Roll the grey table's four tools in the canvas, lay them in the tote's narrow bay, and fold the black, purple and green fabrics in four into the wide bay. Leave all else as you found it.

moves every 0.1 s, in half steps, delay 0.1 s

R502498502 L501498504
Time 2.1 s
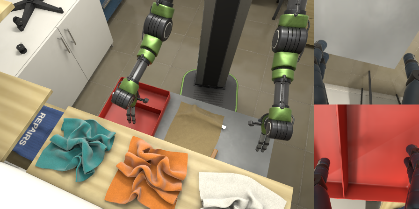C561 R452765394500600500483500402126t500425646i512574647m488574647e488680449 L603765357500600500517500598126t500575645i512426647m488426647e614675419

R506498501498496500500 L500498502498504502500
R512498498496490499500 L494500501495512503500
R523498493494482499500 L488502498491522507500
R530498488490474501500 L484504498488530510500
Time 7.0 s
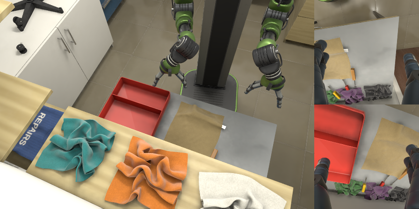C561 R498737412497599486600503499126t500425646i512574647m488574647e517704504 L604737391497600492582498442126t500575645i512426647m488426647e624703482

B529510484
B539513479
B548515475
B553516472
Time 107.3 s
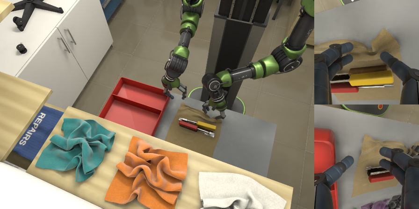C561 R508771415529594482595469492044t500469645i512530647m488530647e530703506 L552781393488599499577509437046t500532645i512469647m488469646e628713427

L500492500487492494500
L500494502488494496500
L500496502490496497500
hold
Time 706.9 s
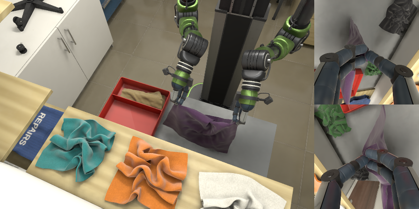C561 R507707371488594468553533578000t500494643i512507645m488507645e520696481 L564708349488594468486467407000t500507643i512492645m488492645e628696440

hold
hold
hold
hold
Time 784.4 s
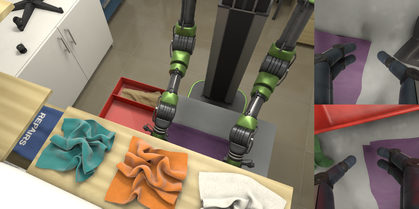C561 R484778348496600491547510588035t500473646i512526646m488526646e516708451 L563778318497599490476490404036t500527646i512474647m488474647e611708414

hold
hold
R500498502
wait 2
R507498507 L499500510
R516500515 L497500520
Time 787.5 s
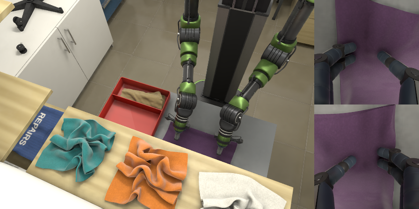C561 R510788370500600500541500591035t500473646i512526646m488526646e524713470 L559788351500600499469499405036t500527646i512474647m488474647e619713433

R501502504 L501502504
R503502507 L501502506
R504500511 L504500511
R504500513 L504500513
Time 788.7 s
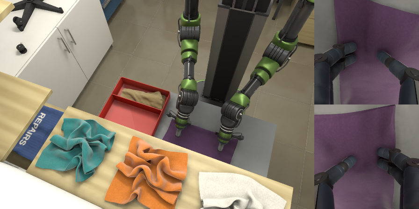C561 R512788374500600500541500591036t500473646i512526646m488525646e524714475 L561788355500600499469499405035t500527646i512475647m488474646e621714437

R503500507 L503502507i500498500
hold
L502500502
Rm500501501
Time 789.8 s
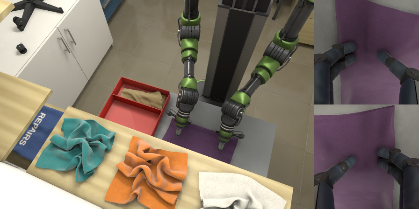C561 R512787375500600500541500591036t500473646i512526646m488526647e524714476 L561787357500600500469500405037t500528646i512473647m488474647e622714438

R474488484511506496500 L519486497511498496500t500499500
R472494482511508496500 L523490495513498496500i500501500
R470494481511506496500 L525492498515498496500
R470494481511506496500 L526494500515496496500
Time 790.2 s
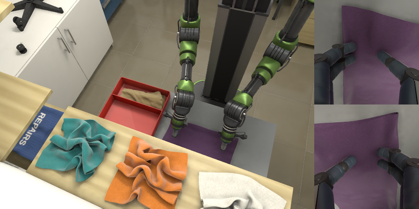C561 R508785372503600506544493590036t500473646i512526646m488526646e523713470 L564785356502600506470506405036t500527646i512473647m488474647e622714436

R470494483511506494500 L527496498515496496500
R474500486511506496500 L522504499510498498500
R479508489509506495500 L516510498508498497500
R487514494 L508514499
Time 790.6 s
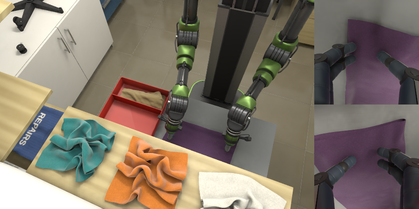C561 R503784369507599513547485587036t500473646i512526646m488526646e521712462 L569784356504599514472515405036t500527646i512474647m488474647e621714434

R494514497 L504512501
R498510500 L502510502
R502506500
R502504502 L502504502
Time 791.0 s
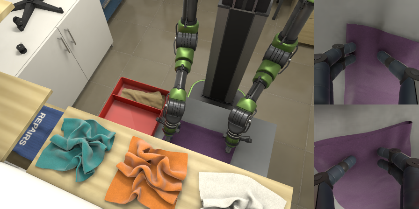C561 R501787368509598515548483586036t500473646i512526646m488526646e520711459 L570787355505599516473517405036t500527646i512474647m488474647e620714433

R502504502 L500504502
R500504502 L500506502
hold
Lt500501500
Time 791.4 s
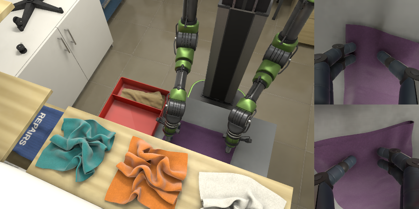C561 R501787368508599515548483586035t500473645i512526646m488526646e520711458 L570787355505599516473517405035t500526646i512474647m488474647e620714433

R502504502502500500500
Rt500499500
hold
Rt500498501
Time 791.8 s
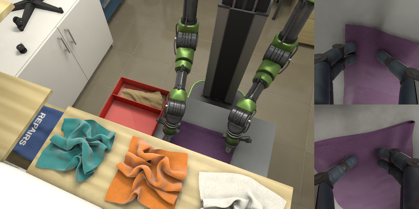C561 R501788368508599515548483586035t500474645i512526646m488526646e520711458 L570788355505599516473517405035t500526645i512474647m488474647e620714433

Lt500502500
R500502500 L503502508
R501504494t500497501 L504502517
R500504488 L504502525t500502501
R500504486t500496501 L506502529
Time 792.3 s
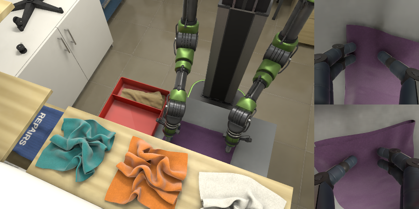C561 R501787367508599515548483586034t500475645i512526646m488526646e520711457 L570788357505599516473517405037t500528645i512474647m488474647e621714434

R500502484 L505502531m500501500
R501502482t500495501 L505502533t500496499i500503499m500503499
R501504480 L505504537t500492498i500506499m500506499
R503504480t500495501 L502504539
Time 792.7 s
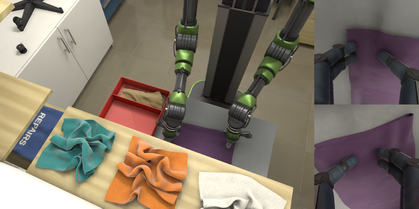C561 R501787364508599515548483586034t500474645i512526646m488526646e519709454 L571787362505599516473516405035t500528645i512475646m488476646e623714438

R505504479t500494501 L500502538
R507504479 L498500538
R507504477 L498500540
R510504475t500494502 L498498540t500506502i500495501m500494501
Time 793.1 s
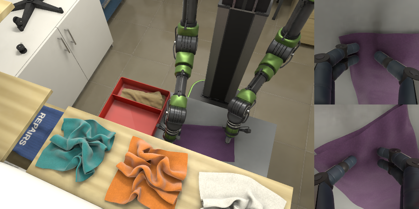C561 R501787360508599515548483586035t500473645i512526646m488526646e519708450 L571788368505599516473517405025t500522644i512479646m488480646e626714442

R512504475 L496498542
R514504476 L496500544i500495501
R514504476 L491502545
R516506474 L491504545t500502500
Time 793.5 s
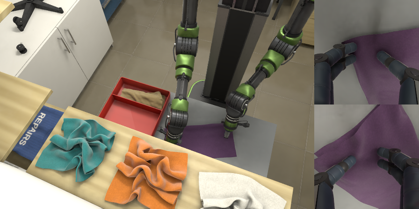C561 R503787355508599515548483586036t500472646i512526646m488526646e519706444 L570787375505599516473516405035t500527645i512475647m488475646e629714446

R518506474 L489504545
R522506475 L487504545
R524506477 L485504544t500501501
R526506478 L483504544
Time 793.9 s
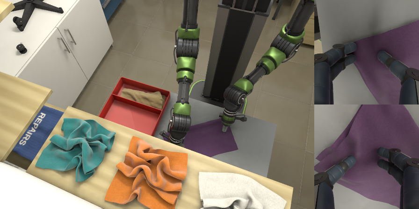C561 R506787350508599515548483586036t500472646i512526646m488526646e519703439 L568787383505599515473516405037t500528645i512474647m488474647e633714448

R526506478t500496501 L483504544t500500501
R527506480 L481504544
R529506480 L480504541
R531506482 L478504539
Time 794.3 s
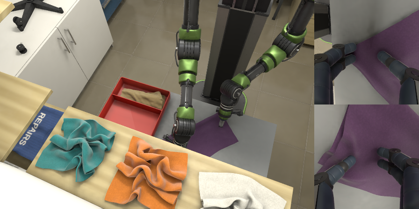C561 R510787345508599515548483586036t500472646i512526646m488526646e521700433 L565787390505599515473516405036t500528646i512474647m488474647e635714449

R533506485 L476504537
R534506487 L474504537
R534506489 L473504534
R534506489t500497500 L473504532
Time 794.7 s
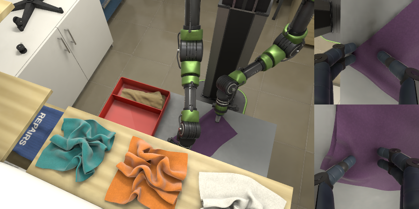C561 R515787342508599515548483586036t500472646i512526646m488526646e522697429 L561787396505599515473516405036t500527646i512474647m488474647e636714449

R534506491 L473504530
R535506493 L474504528
R535504495 L474504526
R535504497t500497501 L472504524
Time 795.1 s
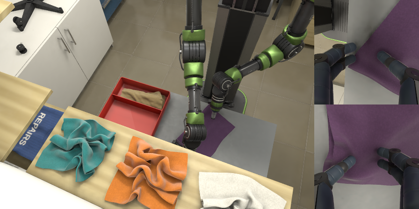C561 R521787339508599515548483586036t500472645i512526646m488526646e525694425 L556787401505599515473516405036t500527646i512474647m488474647e635714447

R533504497 L472504522
R531504498t500498501 L475504521
R530504500 L475504519
R530504502 L475504517
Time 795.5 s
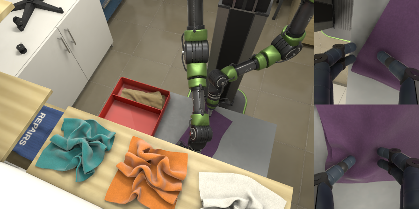C561 R527787338508599515548483586037t500472645i512526646m488526646e527692423 L552787405505599515473516405036t500527646i512474647m488474647e632714446

R528506502 L478504515
R526506504t500498501 L480504513
R524504504t500498501 L480504511
R521504505 L482506510
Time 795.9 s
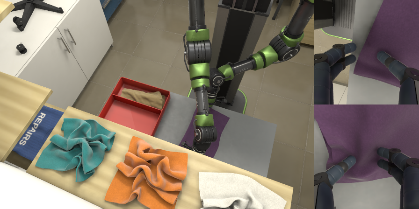C561 R531787337508599515548483586036t500472645i512526646m488526646e529691421 L548787407505599515473516405036t500527646i512474647m488474647e630714444

Rt500498501 L489506506
Lt500501500
R503506507
Rt500499501
L499504504
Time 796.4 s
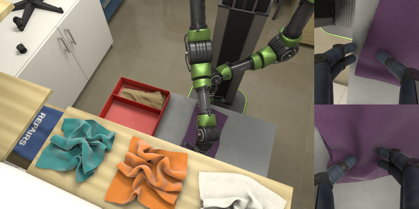C561 R533787337508599515548483586035t500473646i512526646m488526646e530690421 L546788408505599515473516405035t500527645i512474647m488474647e628714444

hold
R501504506t500498501 L500502502
R499492506500500500500 L502488500500500500500
R497480508500500502500t500493501i500504501m500504501 L507474497496500499500t500506501i500495500m500496500
R484468514495498503500t500487500i500509500m500509500 L517464480493502503500t500510500i500491500m500491500
R468462522492496503500t500492499 L532464462493504505500t500508500
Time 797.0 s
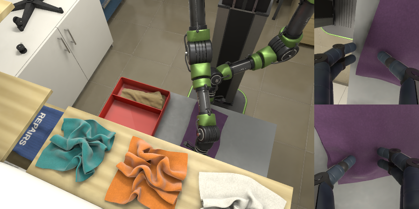C561 R533786337507599515548484586038t500471646i512526646m488526646e530692423 L546786408505599515473516405038t500528646i512474647m488474647e629715444

R455470534490494501500t500496499i500506500m500506500 L544474448493504509500
R448480539490494499500 L547482440493504509500
R445488540490492497500t500501500 L550490437495504509500
R443492542491492495500 L548492434495504509500i500499500
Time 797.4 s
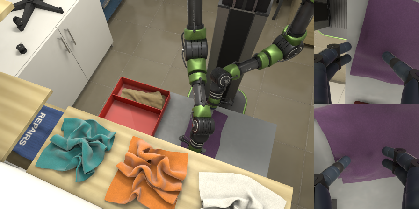C561 R526781342506599509546489588054t500463646i512534647m488534647e527701436 L553781399501599511470511405053t500536646i512466647m488466647e635714447

R449492547491492495500 L541494431495504509500
R456494552490494497500 L529494427493504509500
R473494561490494499500 L509494425493504507500
R488496565492494499500 L491496424
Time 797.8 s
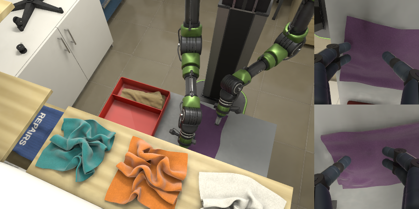C561 R517780349509600504542493591053t500464646i512534647m488535647e523708449 L560780386495600509467507406054t500536646i512465647m488465646e637714450

R504498567494494499500 L477498426493502503500
R514500567496496501500 L471498425494502501500
R520500568496496501500 L471498425494504501500
R521500566496496501500 L472498427
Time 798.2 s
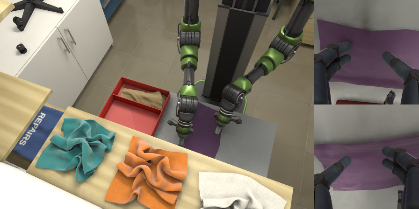C561 R517779361509600499539497592053t500464646i512534647m488535647e524712463 L557779373493600506466503406054t500536646i512465647m488465646e629714445

R518500555496496501500 L477498440496502501500
R514500541 L482498457
R509500524 L489500476
L495500491498500502500
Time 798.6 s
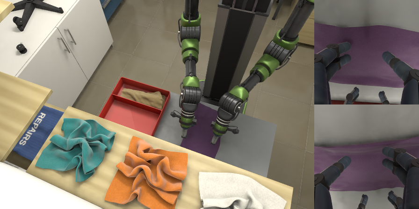C561 R520779370508600497537500593053t500464646i512534647m488535647e524714475 L552779361493600504464501407054t500536646i512465647m488465646e622714438

hold
hold
R500498502
hold
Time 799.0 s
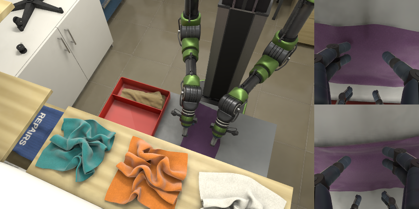C561 R521779372508600497536500593053t500464646i512534647m488535647e525714476 L551779360492600503464500407054t500536646i512465647m488465646e621714437

R502504502 L500504500500502500500
R503510505 L498510500
R507518505500502498500 L498518500500504502500
R507522507498504498500 L498522500
R507524507498504498500 L498524500500504502500
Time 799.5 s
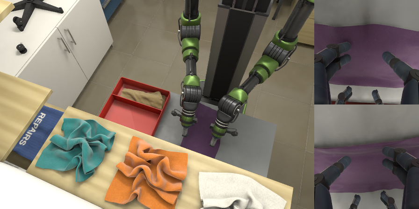C561 R521781372508600497537500593053t500464646i512534647m488535647e525714476 L551781360492600503463500407054t500536646i512465647m488465646e621714437

R507526507500504498500 L498526500
R505526505 L498526500500502502500
R504526503 L500526500
R502522502 L500522500
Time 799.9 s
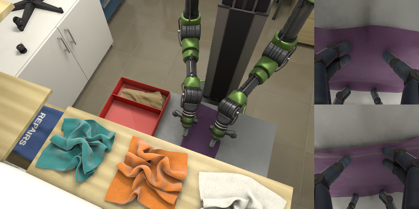C561 R522786373510599497539499592053t500464646i512534647m488535647e525714476 L550786360491600503461500408054t500536646i512465647m488465646e620714436

R502516502498500500500 L500516502
L500508502
hold
hold
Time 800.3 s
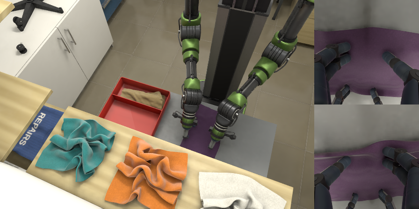C561 R522788373510599497539499592053t500464646i512534646m488535647e525714475 L550788359491599503461499408054t500536646i512465646m488465646e620714435

Ri500501501
hold
Ri500501501
Lt500498500i500503501m500502500
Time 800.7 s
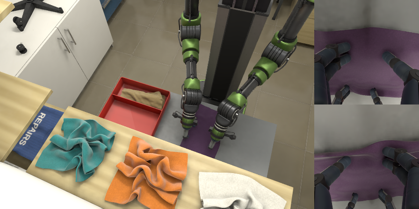C561 R522788373510599497539499592054t500464646i512535646m488535647e525714475 L550788359491600504461500408054t500536646i512465646m488465646e620714435

Rt500507499i500496500m500495499 Lt500494499i500504500m500505499
Rt500513497i500491499m500490498 Lt500487497i500509499m500509498
Rt500517495i500487498m500487497 Lt500483496i500513499m500513498
R500504502t500511498i500489499m500490499 Lt500489498m500509499
Rt500505500m500495500 Lt500509502i500497502m500494502
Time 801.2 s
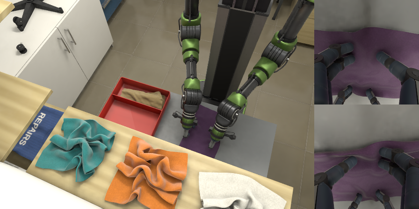C561 R522789373510599497539499592031t500477642i512527645m488525645e525714475 L550789359491600504461500408032t500522643i512472645m488475645e620714435

Rt500500502i500497501 Lt500513503i500492502
Rt500498501i500499501m500500501 Lt500509502i500493502m500493501
Rt500495501i500503501m500504501 L502504502i500493503
Rt500491502i500506502m500507502
